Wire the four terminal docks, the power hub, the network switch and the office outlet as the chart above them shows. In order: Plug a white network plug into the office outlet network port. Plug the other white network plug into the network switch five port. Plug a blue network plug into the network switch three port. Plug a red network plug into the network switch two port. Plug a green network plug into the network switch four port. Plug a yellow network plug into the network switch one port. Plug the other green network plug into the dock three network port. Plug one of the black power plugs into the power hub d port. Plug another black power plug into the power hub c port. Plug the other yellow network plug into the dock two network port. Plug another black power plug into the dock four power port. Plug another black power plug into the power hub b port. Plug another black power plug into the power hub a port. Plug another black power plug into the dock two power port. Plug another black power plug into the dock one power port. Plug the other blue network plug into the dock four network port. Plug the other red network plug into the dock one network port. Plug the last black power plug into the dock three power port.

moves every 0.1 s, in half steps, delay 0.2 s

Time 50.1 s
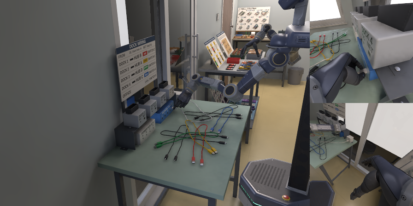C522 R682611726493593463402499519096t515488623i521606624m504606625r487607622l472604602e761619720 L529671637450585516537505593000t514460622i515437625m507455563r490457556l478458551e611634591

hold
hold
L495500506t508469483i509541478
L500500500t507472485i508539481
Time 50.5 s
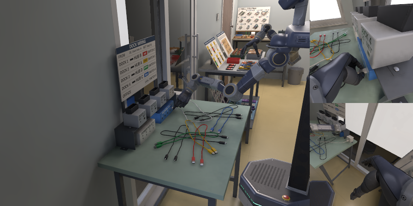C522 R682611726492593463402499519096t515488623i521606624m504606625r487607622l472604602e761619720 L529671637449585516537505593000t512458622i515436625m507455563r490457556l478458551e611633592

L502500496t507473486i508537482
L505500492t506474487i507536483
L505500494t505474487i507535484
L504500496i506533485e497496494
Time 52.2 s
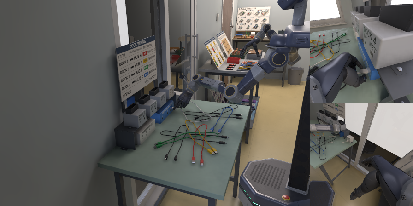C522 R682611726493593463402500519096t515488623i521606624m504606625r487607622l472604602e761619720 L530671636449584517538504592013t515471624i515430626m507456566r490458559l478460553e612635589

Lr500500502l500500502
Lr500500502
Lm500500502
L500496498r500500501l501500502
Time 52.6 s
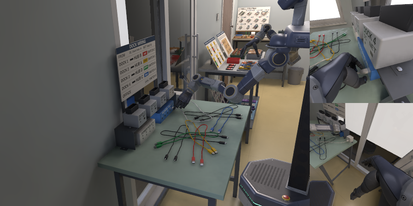C522 R682611726493593463402500519096t515488623i521606624m504606625r487607622l472604602e761619720 L530671636449584517538504592014t514473624i516432626m506457573r490459565l478461557e612635589

L507488495m500500501
L517478491
L529466487
L540454482500504500500
L553444473500518498500
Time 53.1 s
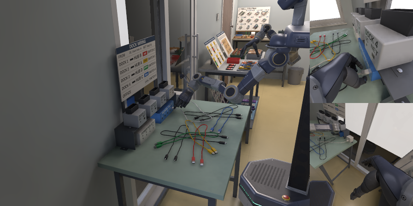C522 R682611726493593463402500519096t515488623i521606624m504606625r487607622l472604602e761619720 L531668635449584517538504592014t515473624i516432626m506457574r490459566l479461559e612635588

L564438464498536496500
L562442463498550496500e545528424
L553450467498558496500
L547454470496560496500
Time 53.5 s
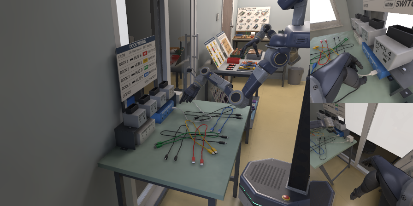C522 R682611726493593463402500519096t515488623i521606624m504606625r487607622l472604602e761619720 L543656630453585524551504586014t515473624i516432626m506457574r490459566l479461559e618641578

L547454472496560496500
L547454472496560496500e537506449
L545454472496560498500e527498448
L545454472496560498500e518492451
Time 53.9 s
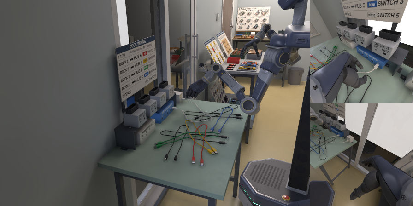C522 R682611726493593463402500519096t515488623i521606624m504606625r487607622l472604602e761619720 L554646624470587540583503555014t515474624i516432626m506457574r490459566l479461559e629645564

L547454472496560498500e508486453
L547454474496560498500
L545456474494560497500
L545454474494562499500
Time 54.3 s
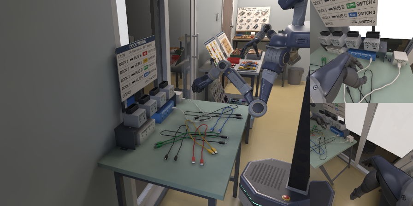C522 R682611726493593463402500519096t515488623i521606624m504606625r487607622l472604602e761619720 L565636619492589546599503513014t515474624i516432626m506457574r490459566l479461559e634644553

L547454474496562500500
L547456474496560500500
L546456476494560499500e473456465
L546454476494560499500e469454469
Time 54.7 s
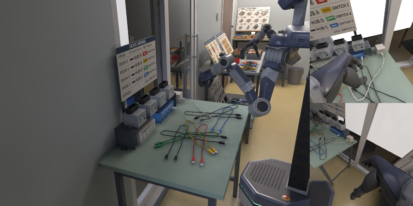C522 R682611726493593463402500519096t515488623i521606624m504606625r487607622l472604602e761619720 L576626613512590541594502467014t515474624i516432626m506457574r490459566l479461559e631638544

L546454476496560500500e468454475
L542458480496554500500e475450468
L538464483496546502500e481444462
L527476486498534500500e489454469
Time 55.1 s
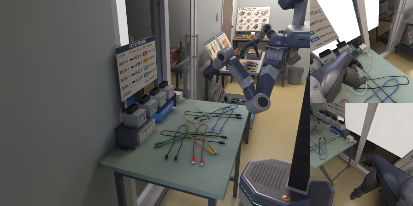C522 R682611726493593463402500519096t515488623i521606624m504606625r487607622l472604602e761619720 L587617608527592528570501429014t515474624i516432626m506457574r490459566l479461559e626629537

L517484491500520498500e494472481
L508492497500510500500e497486492
L502498498500502500500
hold
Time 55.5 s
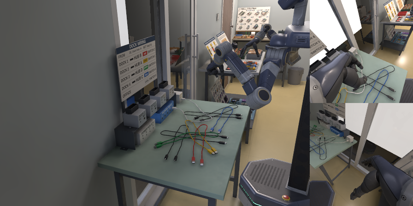C522 R682611726493593463402500519096t515488623i521606624m504606625r487607622l472604602e761619720 L593611605532593519549500413014t515474624i516432626m506457574r490459566l479461559e623619531

hold
B499503500
B498513502
B496527504
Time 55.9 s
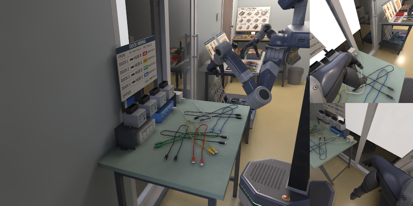C522 R682611726493593463402500519096t515488623i521606624m504606625r487607622l472604602e761619720 L593611604533593518549500413014t515474624i516432626m506457574r490459566l479461559e623619530

B494541505
B492550506
B491556507
B490558507
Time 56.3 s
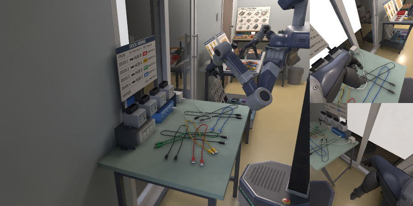C522 R677611717493592463402499518096t515488623i521606624m504606625r487607622l472604602e755619711 L589610595532593518549500413014t515474624i516432626m506457574r490459566l479461559e619619520

B491556507
B492550506
B493540505
B495528504
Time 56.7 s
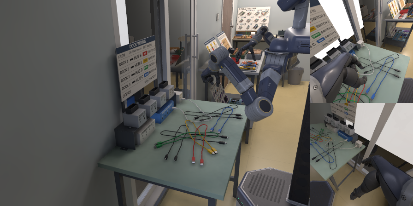C522 R662611692494593463401500516096t515488623i521606624m504606625r487607622l472604602e742619689 L578611568532593520551500414014t515474624i516432626m506457574r490459566l479461559e610619495

B498515502
B500506501
B500506501
B499513502
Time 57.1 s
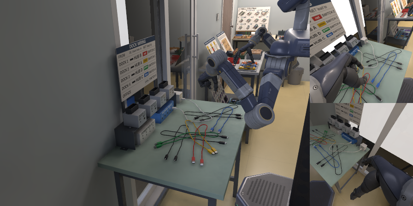C522 R655611679494593463401500514096t515488623i521606624m504606625r487607622l472604602e735619678 L572611554532593520552501415014t515474624i516432626m506457574r490459566l479461559e605619482

B498521502
B498529503
B498536505
B497541506
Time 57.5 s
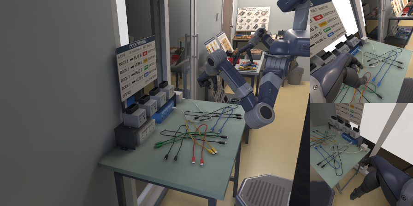C522 R653611676494592462401499514096t515488623i521606624m504606625r487607622l472604602e732619673 L570610551531593519553500415014t515474624i516432626m506457574r490459566l479461559e603619477

B497546506
B497551506
B496556507
B495560508
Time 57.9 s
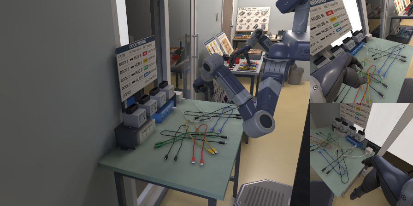C522 R642611659495593463401500512096t515488623i521606624m504606625r487607622l472604602e721619658 L561611532531593520554500416014t515474624i516432626m506457574r490459566l479461559e596619460

B495564508
B496566508
B496568509
B495569509
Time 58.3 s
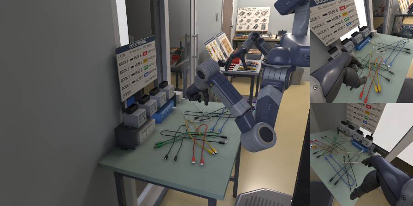C522 R627611635496593463401500510096t515488623i521606624m504606625r487607622l472604602e706619636 L549611506531593521556500417014t515474624i516432626m506457574r490459566l479461559e585619435

B495570509
B495569509
B495568509
B495567509
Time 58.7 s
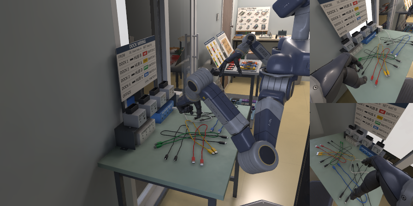C522 R610611606497593463400500507096t515488623i521606624m504606625r487607622l472604602e689619610 L536611476530593522558500419014t515474624i516432626m506457574r490459566l479461559e574619405

B495564508
B496561508
B496557507
B496553507
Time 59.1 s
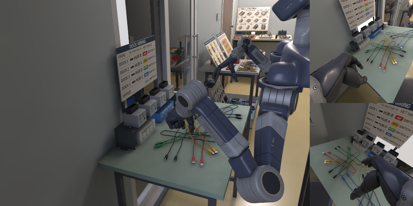C522 R594611578498593463400500505096t515488623i521606624m504606625r487607622l472604602e674619584 L524611445530593523560500420014t515474624i516432626m506457574r490459566l479461559e564619376

B497548506
B497542505
B497536505
B498530504
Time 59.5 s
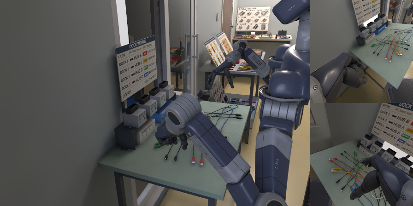C522 R583611555499593463400500503096t515488623i521606624m504606625r487607622l472604602e662619563 L515611421529593524562500422014t515474624i516432626m506457574r490459566l479461559e556619353

B499523503
B499516502
B500509501
hold
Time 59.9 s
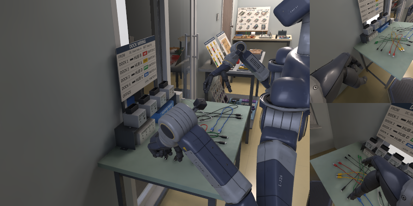C522 R576611542499593463400500501096t515488623i521606624m504606625r487607622l472604602e655619550 L510611406529593524563500422014t515474624i516432626m506457574r490459566l479461559e552619339

hold
hold
hold
hold
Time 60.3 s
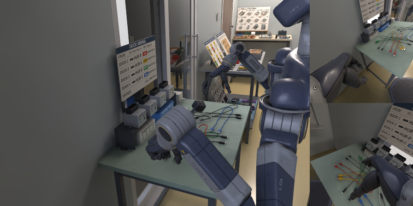C522 R575611540499593463400500501096t515488623i521606624m504606625r487607622l472604602e654619548 L509611405529593524563500423014t515474624i516432626m506457574r490459566l479461559e551619337

hold
Ri499500500m500496500
Ri497500500m500476497r500484501l500495502
Ri496500500m501450480r500456492l502471507
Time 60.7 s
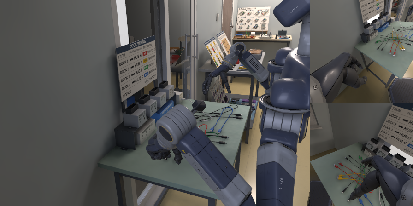C522 R575611540499593463400500501096t515488623i521606624m504606625r487607622l472604602e654619548 L509611405529593524563500423014t515474624i516432626m506457574r490459566l479461559e552619337

Ri495500500m502446456r502438465l506442491
Rm502467457r503454448l507442463
Rm501488475l505469455
Rr501497481l501494468
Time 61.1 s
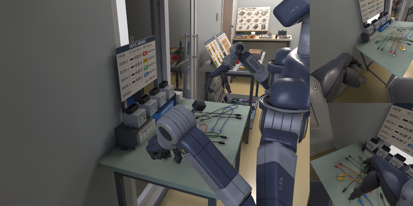C522 R575611540499593463400500501077t515488623i517605624m505555604r488559611l474571608e654619548 L509611405529593524563500423014t515474624i516432626m506457574r490459566l479461559e552619337

Rm500499495l500500490
Rr500500496l500500495
Rr500500498l500500498
R502504502t500506502i500488502r500501497l500501498
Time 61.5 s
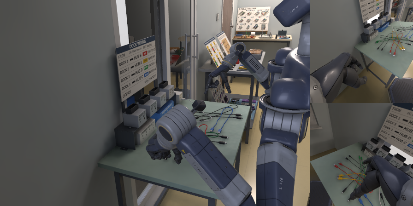C522 R575611540499593463400500501072t515488623i515605624m506543578r490539570l479539562e654619548 L509611405529593524563500423014t515474624i516432626m506457574r490459566l479461559e552619337

R503514508498504500500t500512502i500483502
R506532521496510500500t500511501i500485501
R511556537492516501500t500511500i500489500
R513578551490522501500t500509499i500489500
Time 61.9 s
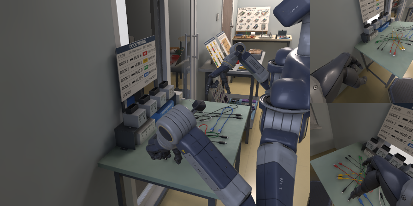C522 R575612541499592462400500502061t515493625i515594626m506544574r490540566l479539560e654620548 L509611405529593524563500423014t515474624i516432626m506457574r490459566l479461559e552619337

R514594562488528501500t500510500i500489500e515554441
R516602568488530503500t500511500i500489500e513550441
R516604570490530503500t500511500i500488500e505544444
R516602568490530503500t500510500i500494500e496538451
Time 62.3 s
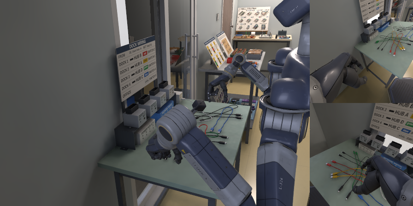C522 R577629551491589455402500519040t515507624i515579626m506544574r490540566l479539560e657631537 L509611405529593524563500423014t515474624i516432626m506457574r490459566l479461559e552619337

R516602566489528505500t500509500i500495500e480540456
R513598555491524505500t500503500i500496499e466542459
R505590531494518501500t501513497i502483495m500500498r500500499l500500499e459538460
R501574510498510500500t500505500i500499500m501500500r499500500l501500500e469528465
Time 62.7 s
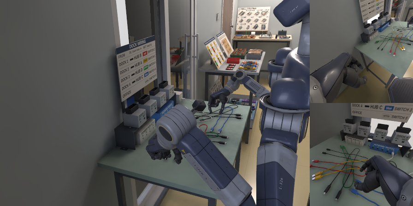C522 R580652567478584450408500540022t515520625i515570626m506544574r490540566l479539560e656641526 L509611405529593524563500423014t515474624i516432626m506457574r490459566l479461559e552619337

R498550498500504500500t500513497i501490497m500500499r500500499l500500499e484518476
R499528494t499498501i499508502m500500501r500500501l500500501e493510485
R500512496
hold
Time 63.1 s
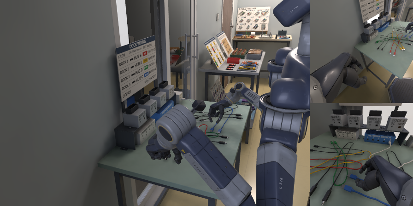C522 R580668571473582450412500548009t516529624i516561624m507544574r490540565l479539559e650647519 L509611405529593524563500423014t515474624i516432626m506457574r490459566l479461559e552619337

hold
hold
hold
R500498498
R500496498
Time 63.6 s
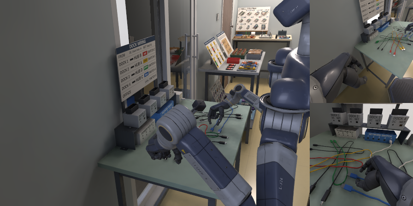C522 R580670570473582450412500548014t515526624i515567625m506544574r490540566l478539560e649647518 L509611405529593524563500423014t515474624i516432626m506457574r490459566l479461559e552619337

hold
hold
R497510492
R491522483t500505500i499497500
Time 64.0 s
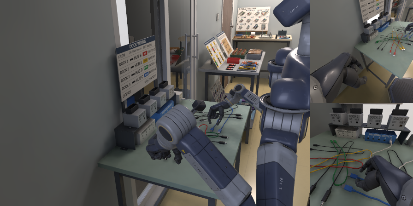C522 R580669570473582450412500548015t515526624i515567625m506544574r490540566l478539560e649647518 L509611405529593524563500423014t515474624i516432626m506457574r490459566l479461559e552619337

R488528479i500496500e480516472
R490526481t500505500i500496500e476516472
R493516487t500504500i500495500
Rt500504500i500495500
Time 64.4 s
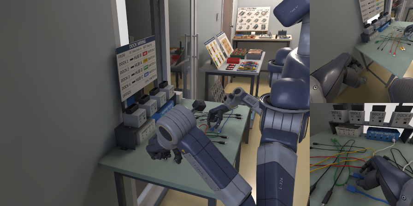C522 R577674567473582450412500548009t515530624i515564625m506544574r490540566l478539560e647649514 L509611405529593524563500423014t515474624i516432626m506457574r490459566l479461559e552619337

Rt500504500i501495500
Rt500505500i501495500
Rt500506498i501494498r500500499l500500499
Rt501516494i503484494m500500497r500500497l501500497
